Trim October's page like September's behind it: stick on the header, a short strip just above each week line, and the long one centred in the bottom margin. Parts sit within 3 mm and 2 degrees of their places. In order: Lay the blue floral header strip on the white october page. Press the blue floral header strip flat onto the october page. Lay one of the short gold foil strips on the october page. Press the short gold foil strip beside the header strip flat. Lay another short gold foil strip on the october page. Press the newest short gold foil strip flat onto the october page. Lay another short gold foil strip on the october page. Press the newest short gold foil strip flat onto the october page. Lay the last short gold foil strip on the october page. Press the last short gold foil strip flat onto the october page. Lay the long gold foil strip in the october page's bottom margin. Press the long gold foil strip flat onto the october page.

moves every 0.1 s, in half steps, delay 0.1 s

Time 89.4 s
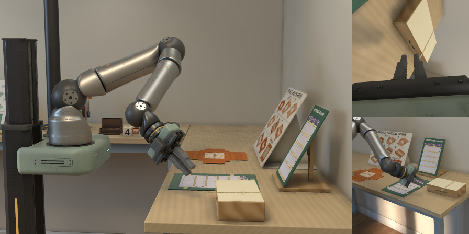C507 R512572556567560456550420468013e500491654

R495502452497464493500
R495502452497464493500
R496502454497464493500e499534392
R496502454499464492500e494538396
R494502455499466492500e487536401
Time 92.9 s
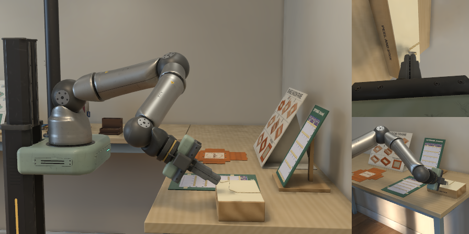C507 R531571534585553495553415497000e501504616

R568420496500500506500
R568420496500500506500
R566420497500502504500
R555428501499506503500e496474528
R539438510501512502500e498476538
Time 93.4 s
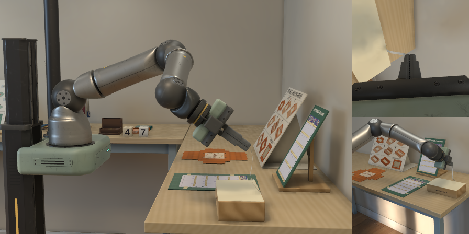C507 R549549533582557495557418496000e499494624

R505462522499522498500e501476560
R473486535498532494500
R458500541497536493500
R454502541498536494500
R453504539498536494500
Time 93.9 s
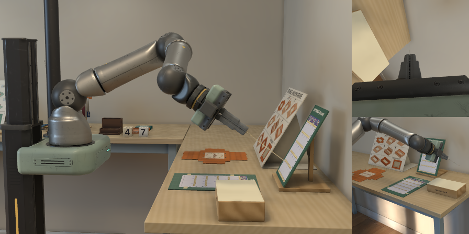C507 R545542541579554473552416483000e499487642

R454502541498538494500e489498593
R452504541498538496500e486502597
R454504541499536498500e481502595
R453504539500536500500
R454502541500538500500
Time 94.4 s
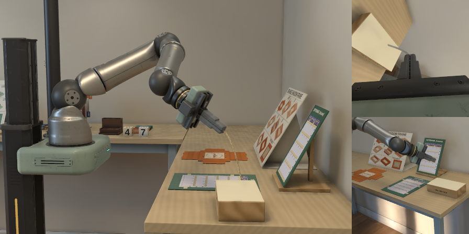C507 R532543552567551446540414468000e494485668

R454502541500538500500
R454504541501538502500
R456504540502538504500
R456502540503536503500
R456502540506536504500
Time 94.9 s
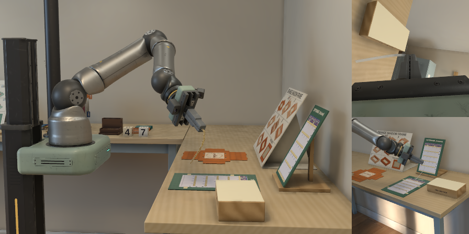C507 R519544564544552427527415455000e483481689

R453504539506538504500
R456504540508538503500
R460506540508536503500
R466514542510536503500
R474528547510536503500
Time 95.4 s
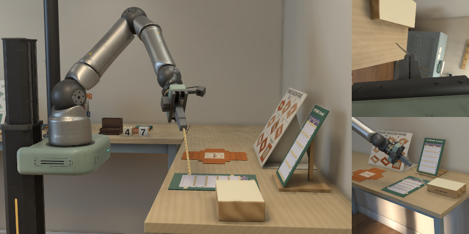C507 R506546576512559420509419442000e462458686

R487542547509532501500
R499550546506526500500
R505548548504522500500
R505540550504516500500
R505528550504510500500
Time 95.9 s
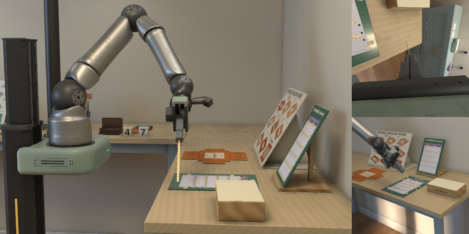C507 R505558589494563423494423437000e465460685

R505520550
R505518548
R504520546
R504520542
R505518533
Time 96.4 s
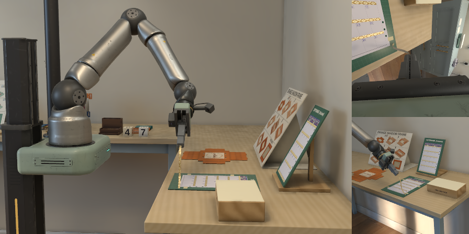C507 R506563602492564424493423436000e463462691

R503512518
hold
hold
hold
R501506513
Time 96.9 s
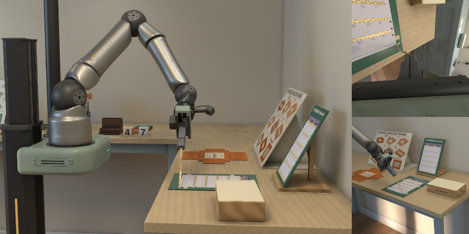C507 R506565605492564424494423436000e463463692

R502516525
R504524535
R505530539
R504532537
R504534535
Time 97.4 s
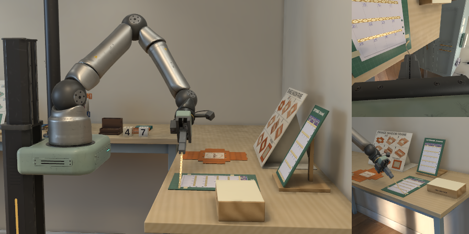C507 R507571614492564424494423436000e464468697

R503536533
R503536529
R504534524
R503530518
R502530516
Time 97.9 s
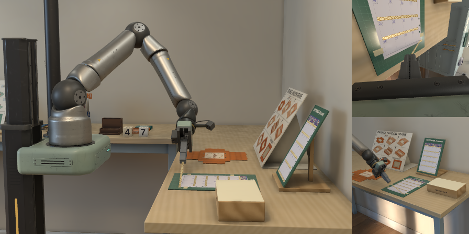C507 R508580621492564424494423436000e466473701

R502528514
R500524511
R501520508
R502516504
R500512500
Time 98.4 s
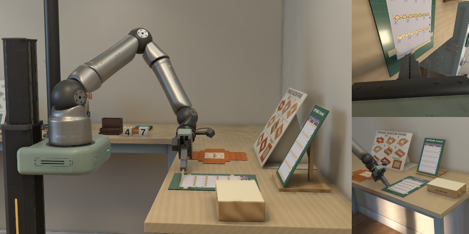C507 R508587624492564424494423436000e468479704

R500506500
hold
hold
R500500500500500500513
hold
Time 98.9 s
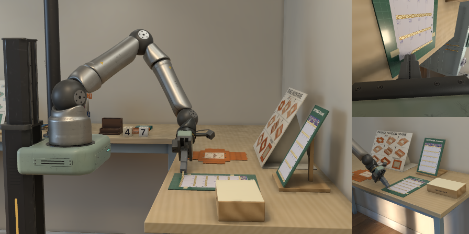C507 R508588624492564424494423436000e469480704

hold
hold
R501500502
R501500508
R502500514
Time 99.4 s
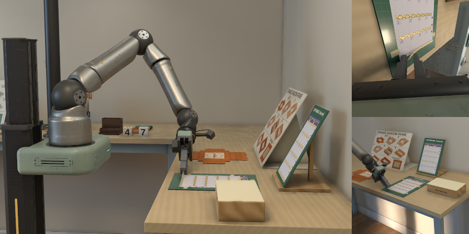C507 R508588624492564424494423436013e468480704

R501500519
R501496517
R501490508
R501490502
hold
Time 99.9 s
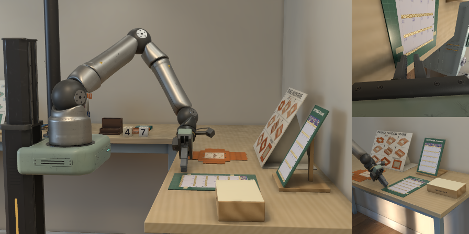C507 R509587628492564424493423436013e467479705

hold
hold
R498502479492500501500
R497506462486500502500
R497514473
R498516490
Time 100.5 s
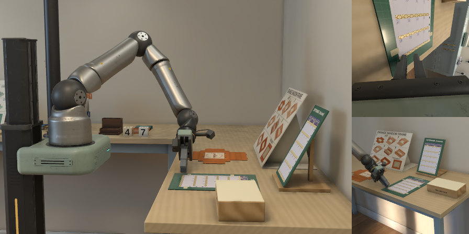C507 R508587624492560420494420440013e468482707

R499504498
R498492496498500501500
R498490479
R496498465
R497510473
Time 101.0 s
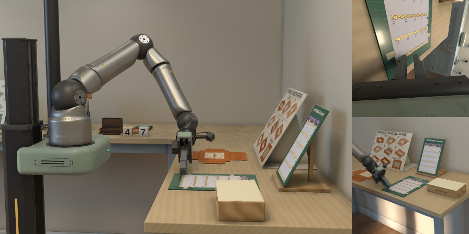C507 R508587621492558419494419442013e469484707

R499514492
R500500500
R498490496
R497492482
R497498467
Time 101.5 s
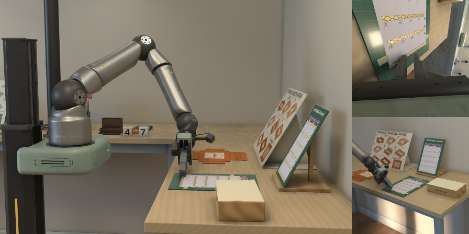C507 R508588617492558419494419442013e471485706

R499508472
R498514490
R500502500
R498490496
R497492482
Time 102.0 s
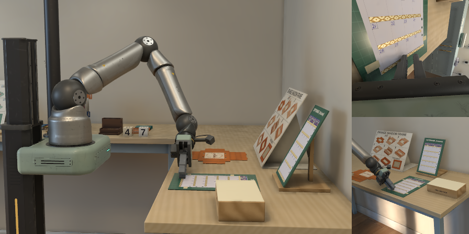C507 R507588612492558419494419442013e473486705

R497498467
R497508473
R498514490
R500502500
R500490496
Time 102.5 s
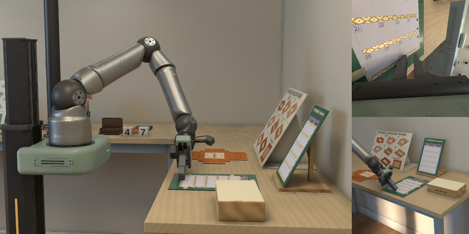C507 R507589607492558419494419442012e475487703

R498492479
R494498466
R497508473
R501514491
R501502502
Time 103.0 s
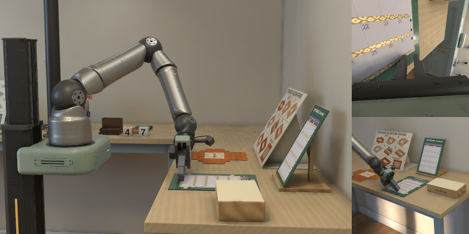C507 R506588601492559419494419442012e478488701

R499490498
R499492481
R496498465
R497508473
R499514492
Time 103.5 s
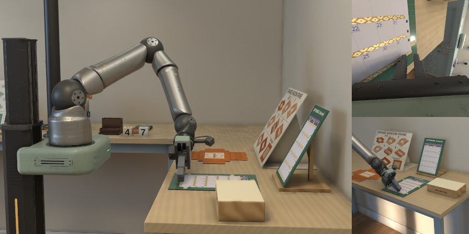C507 R506587597492559419494419442013e479488699

R500502500
R500490496
R498492479
R496498465
R497508473
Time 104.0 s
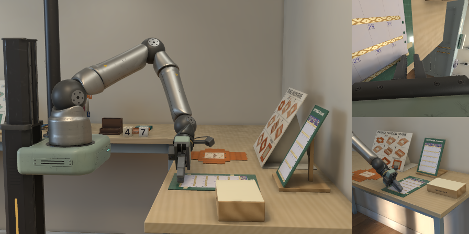C507 R505587594492559419494419442013e481489698

R499514492
hold
R500506500
hold
hold
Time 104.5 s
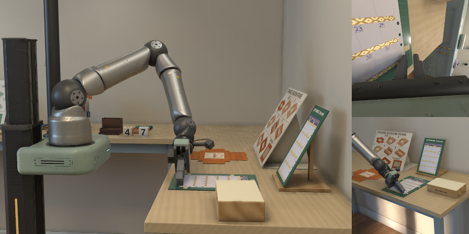C507 R505589591492558419494419442011e483491697

R500488500502500499540
R499470503502498499540
R498452516503494501534
R494436533503490501500
R488424539502484499500
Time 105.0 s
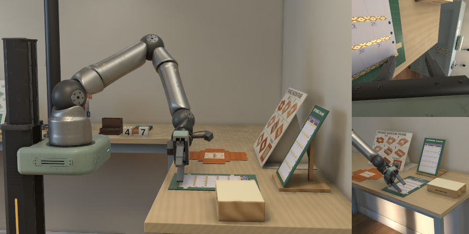C507 R505580592494558419496419442059e479485697

R483428548500478500500
R485434552498476501500
R484440545500478500500
R488456533500484500500
R492472523500490500500
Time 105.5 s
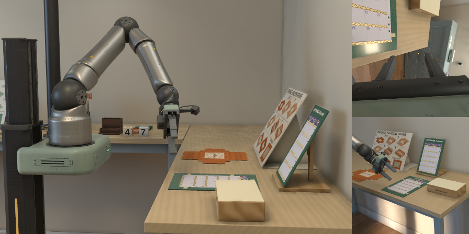C507 R500562605510559420507419441059e455468705

R498488512498494501500
R499496503
hold
hold
hold
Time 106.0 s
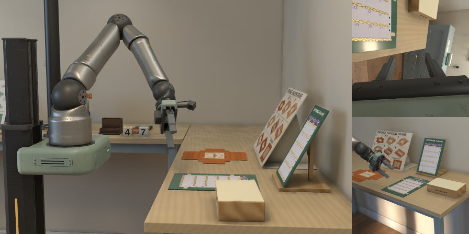C507 R500559607513559420510419442059e448465706

hold
hold
hold
hold
hold
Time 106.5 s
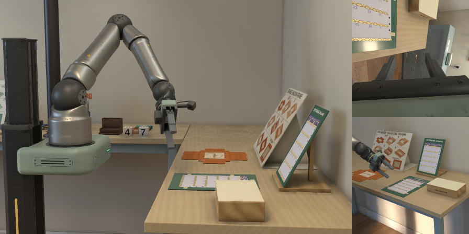C507 R500559607513559420510419442059e449465706

done
